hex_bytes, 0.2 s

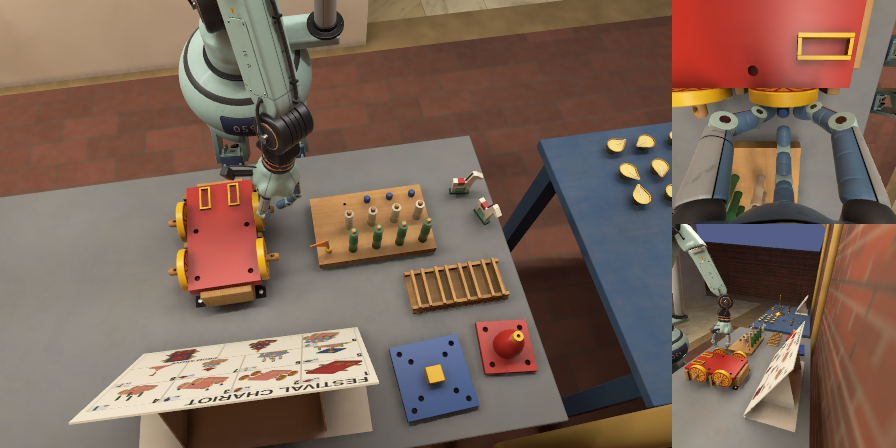R -141 887 506, -20 98 -3, 35 10 93, 24, tips 0 -20 147, 18 11 147, -16 9 146. Base. Camera 968, -1 89 46, 100 1 0

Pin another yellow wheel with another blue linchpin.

8067F279A800800800D178007F27F6800800800800800800800800800
